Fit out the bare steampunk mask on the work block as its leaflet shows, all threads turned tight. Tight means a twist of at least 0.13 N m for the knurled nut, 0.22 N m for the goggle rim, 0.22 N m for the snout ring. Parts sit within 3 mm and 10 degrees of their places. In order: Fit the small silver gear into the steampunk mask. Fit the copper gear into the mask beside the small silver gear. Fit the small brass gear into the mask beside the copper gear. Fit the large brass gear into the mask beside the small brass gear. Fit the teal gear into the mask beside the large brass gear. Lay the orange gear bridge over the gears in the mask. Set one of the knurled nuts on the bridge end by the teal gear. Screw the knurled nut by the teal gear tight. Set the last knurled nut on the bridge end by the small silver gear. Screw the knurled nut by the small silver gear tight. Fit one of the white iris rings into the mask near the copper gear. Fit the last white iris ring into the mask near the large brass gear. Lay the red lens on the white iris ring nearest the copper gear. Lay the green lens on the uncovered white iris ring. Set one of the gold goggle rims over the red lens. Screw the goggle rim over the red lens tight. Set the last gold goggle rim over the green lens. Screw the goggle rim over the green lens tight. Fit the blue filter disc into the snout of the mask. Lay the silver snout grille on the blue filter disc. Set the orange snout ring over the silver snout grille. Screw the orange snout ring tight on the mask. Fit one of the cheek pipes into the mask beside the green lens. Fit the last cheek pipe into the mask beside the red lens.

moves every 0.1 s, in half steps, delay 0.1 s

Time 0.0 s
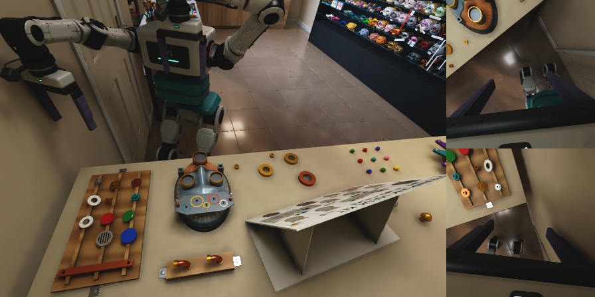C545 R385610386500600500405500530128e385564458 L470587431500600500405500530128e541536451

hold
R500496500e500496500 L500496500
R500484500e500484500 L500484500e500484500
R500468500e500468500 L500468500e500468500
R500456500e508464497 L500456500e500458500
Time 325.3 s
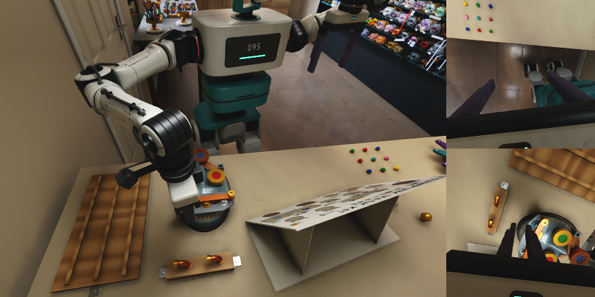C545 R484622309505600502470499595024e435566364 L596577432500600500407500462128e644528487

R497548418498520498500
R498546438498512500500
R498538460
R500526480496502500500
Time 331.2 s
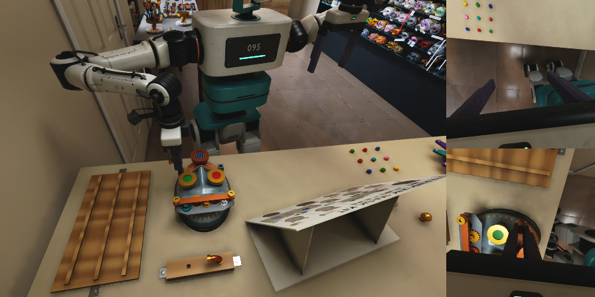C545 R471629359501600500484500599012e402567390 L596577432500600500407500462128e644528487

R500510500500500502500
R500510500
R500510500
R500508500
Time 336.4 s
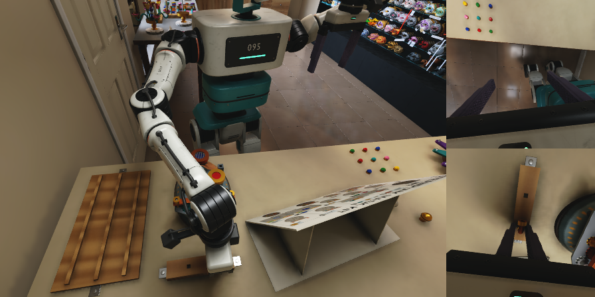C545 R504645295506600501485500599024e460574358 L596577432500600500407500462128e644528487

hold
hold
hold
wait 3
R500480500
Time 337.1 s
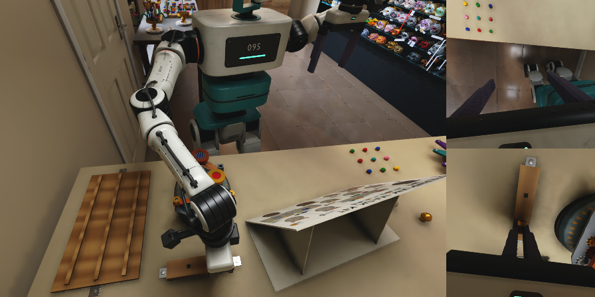C545 R504645295506600501485500599011e460574358 L596577432500600500407500462128e644528487

R500458502500498500500
R499438512500490500500
R500426526500476500500
R499424538500450500500
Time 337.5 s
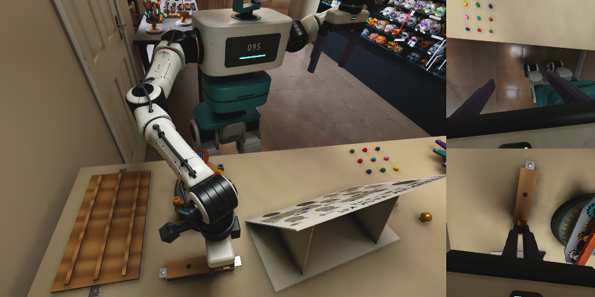C545 R504635297506600500479501598011e456569358 L596577432500600500407500462128e644528487

R500432548500424502500e470466503 Le500500502
R501444550502414502500
R499454550502412502500
R499462552500412502500
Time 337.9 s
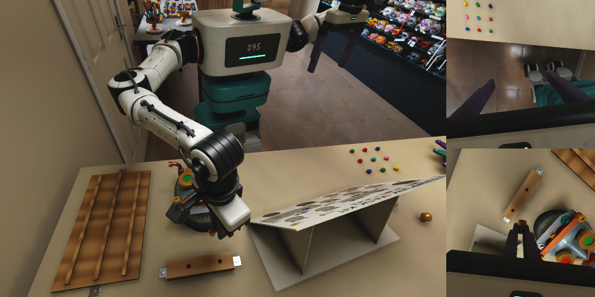C545 R504620307504600503429501570011e449563359 L596577432500600500407500462128e644528487

R501470556500412502500
R502480562500412500500e472490507
R502488564500412500500e469492509
R500494564500410500500e471502509
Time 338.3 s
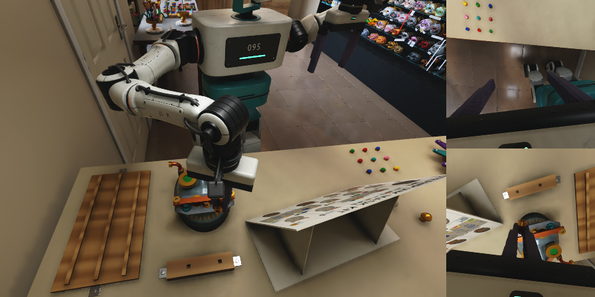C545 R504614320501600503400501509011e442562361 L596577432500600500407500462128e644528487

R500500564500410500500e473504509
R500502564500412500500e475502508
R502500564500412500500
R502500566500412500500
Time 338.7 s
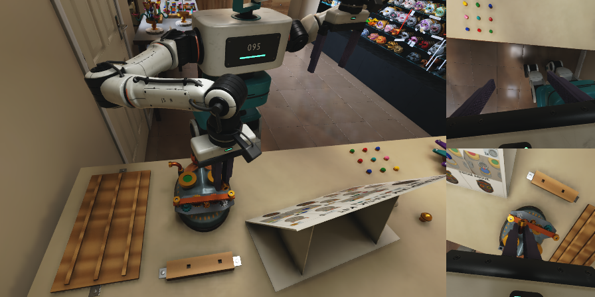C545 R504614335499600501417500444011e437562363 L596577432500600500407500462128e644528487

R502502566500412500500
R502502564502412498500
R502504564502414498500
R501506558500428500500e488500505
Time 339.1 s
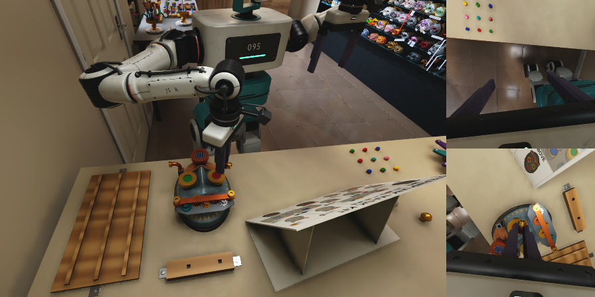C545 R504614349500600500472500404011e433564365 L596577432500600500407500462128e644528487

R503506552500446500500e494500503
R502508546502462500500e492500503
R499516538502474500500e494504503
R501532530502484500500
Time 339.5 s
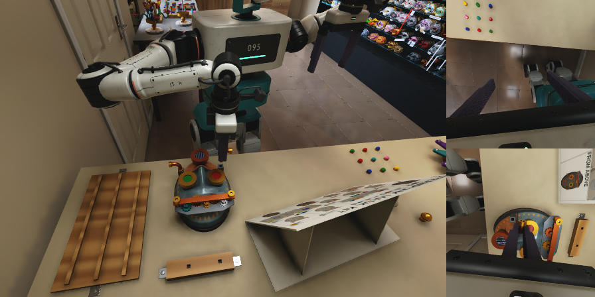C545 R505616360500600500510500401011e431564365 L596576432500600500407500462128e644528487

R502546524502492500500
R501546512
R500536504
R498520500
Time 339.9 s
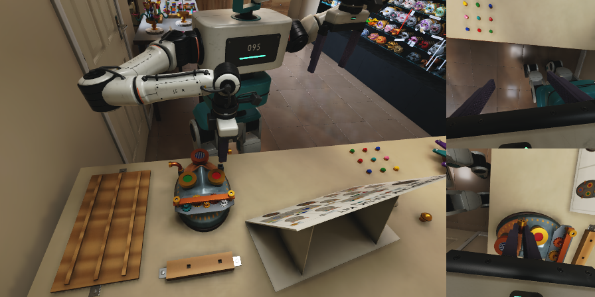C545 R505626365500600501516501401011e431568366 L596577432500600500407500462128e644528487

hold
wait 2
R500500500
R502504500
R502506500
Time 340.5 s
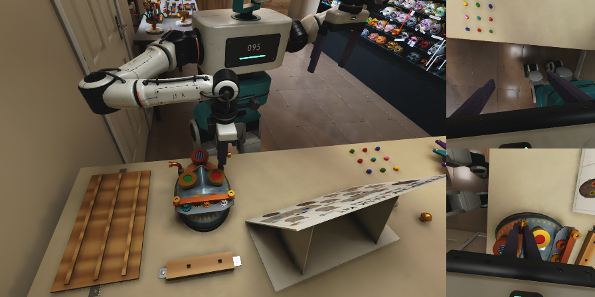C545 R505627365500600501516501401011e430569366 L596577432500600500407500462128e644528487

R500508500
R500508500
R500508500
R500508500
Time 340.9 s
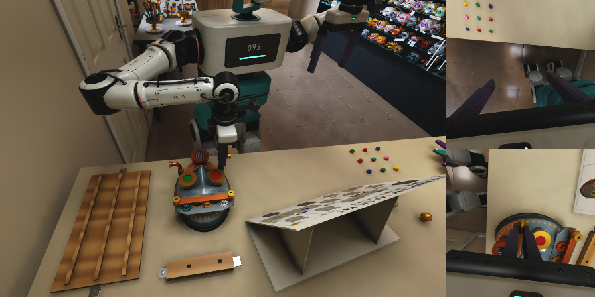C545 R505629365500600501516501401011e430570366 L596577432500600500407500462128e644528487

R500510500
R500510500
R500508500
R500506500
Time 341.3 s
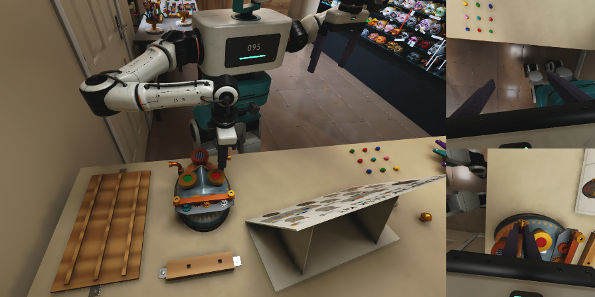C545 R505631365500600501516501401011e430571366 L596577432500600500407500462128e644528487

hold
hold
hold
R500500500498500500510
R500500500498500500507
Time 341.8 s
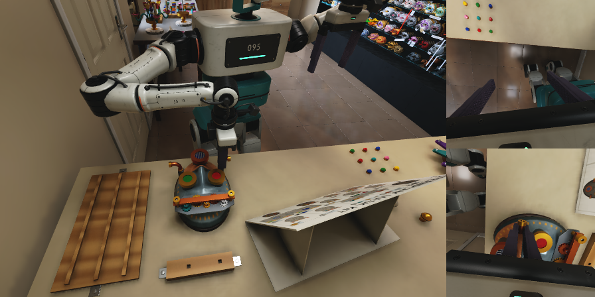C545 R505632365500600501516501401011e430571366 L596577432500600500407500462128e644528487

hold
hold
hold
hold
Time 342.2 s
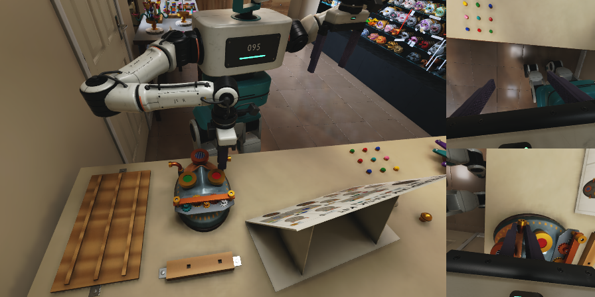C545 R505632365500600500516500401018e430571366 L596577432500600500407500462128e644528487

R500488500
R500470500
R502450502
R507436505
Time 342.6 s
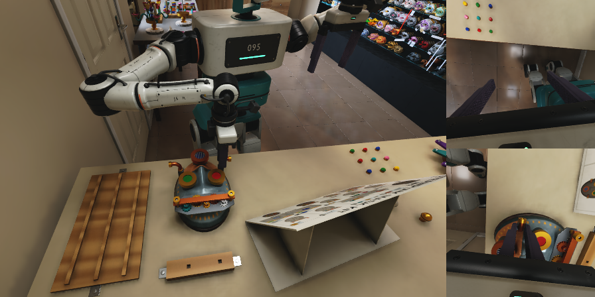C545 R505627365500600500516500401018e431568366 L596577432500600500407500462128e644528487

R523428512502500500540
R546426524502500500540
R561428533500500500540e568440480
R568430538500500500540e573426485
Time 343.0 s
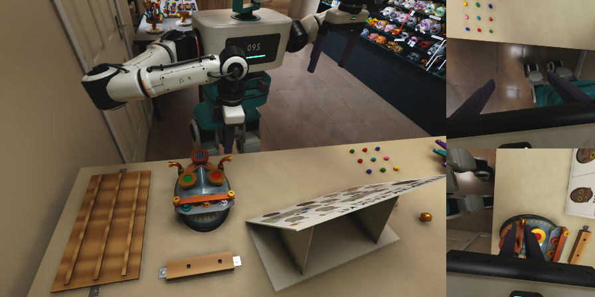C545 R512611369500600500516500401037e441559362 L596577432500600500407500462128e644528487

R568434538500500500522e576426493
R565440534e568432500
R553450527e556452503
R538464521e538474503
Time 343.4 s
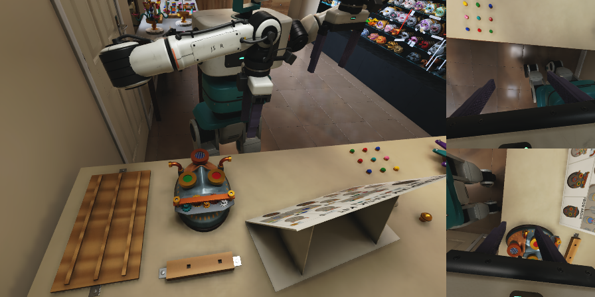C545 R527597376499600500516500401070e457545361 L596577432500600500407500462128e644528487

R521480512
R508492503
R502498500
hold
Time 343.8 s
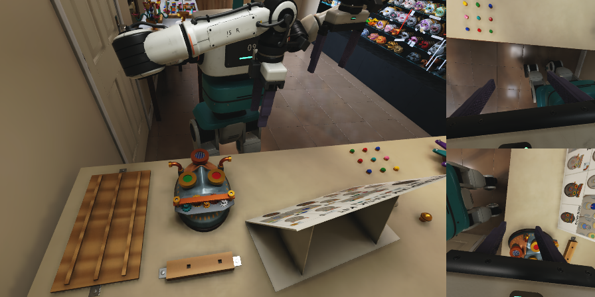C545 R531593379500600500516500401070e460543361 L596577432500600500407500462128e644528487

hold
hold
hold
hold
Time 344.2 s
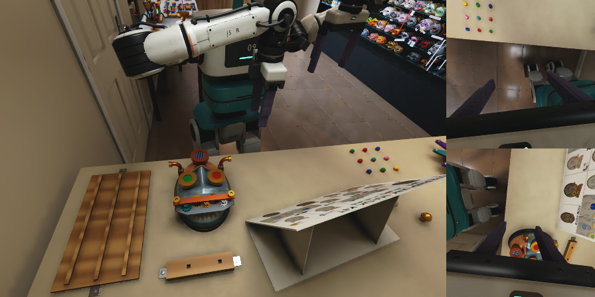C545 R531593379500600500516500401070e460543361 L596577432500600500407500462128e644528487

hold
hold
hold
hold
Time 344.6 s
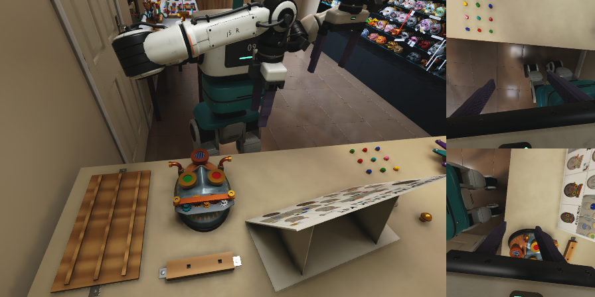C545 R531593379500600500516500401070e460543361 L596577432500600500407500462128e644528487

done
